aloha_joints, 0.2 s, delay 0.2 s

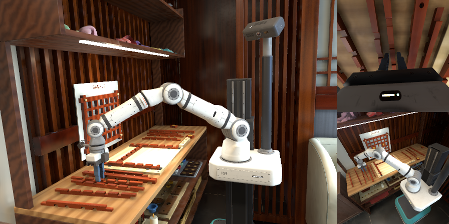R joints 51 54 62 0 64 33, 495 -540 14, 0 0 -100, -100 -10 0, 22. Torso joints 401. Base. Camera 1335 142 455, -92 -37 -15, -37 93 -5
[0.893, 0.936, 1.090, 0.000, 1.116, 0.581, 0.20, 0.401, 0.000, 0.000, 0.000]

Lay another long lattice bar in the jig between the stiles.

[0.894, 0.948, 1.095, 0.000, 1.099, 0.581, 0.20, 0.401, 0.000, 0.000, 0.000]
